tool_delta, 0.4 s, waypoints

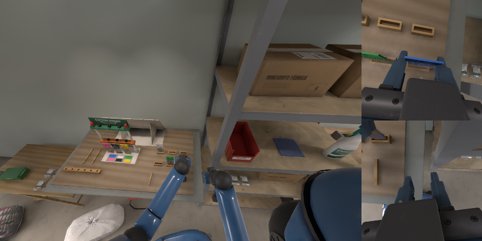R 154 733 314, -7 88 47, 99 -1 15, 31. L 16 774 439, 5 76 64, 100 0 -8, 49. Base. Head -12 44. Camera 1673, 0 69 72, 100 0 0

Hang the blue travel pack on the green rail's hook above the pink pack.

R500500500500500500500 L515468431486499502490 B500500500
